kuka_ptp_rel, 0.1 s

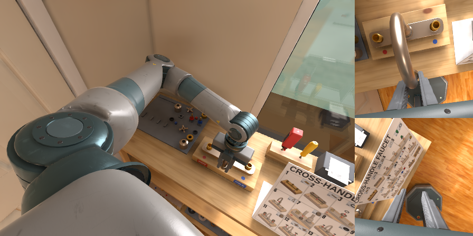R joints 103 58 -95 130 -82 90 -54, 463 -277 406, 0 0 -100, -82 -58 -1, 40. L joints 71 39 -96 126 -113 85 -80, 446 150 186, 0 0 -100, 20 -98 0, 23. Torso joints 873. Base. Head 47 48. Camera 109 57 816, 45 49 -75, 73 -68 0

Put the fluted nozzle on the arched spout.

L: PTP_REL {A1 -0.03, A2 -0.26, A3 0.16, A4 -0.34, A5 0.42, A6 0.36, A7 2.95}
L: GRIP(12.1)
